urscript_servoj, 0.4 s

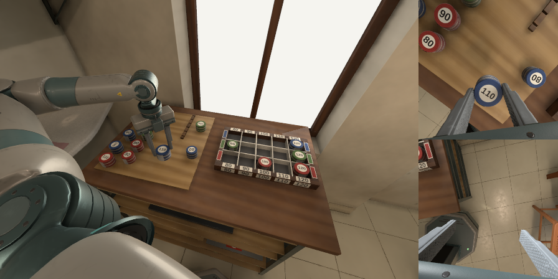R joints -26 130 34 119 -57 75 -134, 474 -338 283, 0 0 -100, 0 -100 0, 128. L joints 100 88 -99 135 -89 91 -65, 373 447 115, -1 0 -100, 93 -37 -1, 55. Torso joints 650. Base. Head 35 43. Camera 121 48 579, 59 41 -69, 57 -82 0
servoj([-0.4493, 2.2743, 0.5923, 2.0825, -1.0024, 1.3022, -2.3460]) # right
rq_move(0) # right
servoj([1.7491, 1.5415, -1.7194, 2.3505, -1.5451, 1.5915, -1.1430]) # left
rq_move(146) # left
set_torso([0.650])
set_base([0.000, 0.000, 0.0000])
set_head([0.6080, 0.7592])

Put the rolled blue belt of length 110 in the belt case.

servoj([-0.4461, 2.2723, 0.5922, 2.0841, -1.0013, 1.3036, -2.3458]) # right
servoj([1.7757, 1.2019, -1.7859, 2.2185, -1.5322, 1.5039, -0.9559]) # left
rq_move(165) # left
set_base([0.000, 0.000, -0.0002])
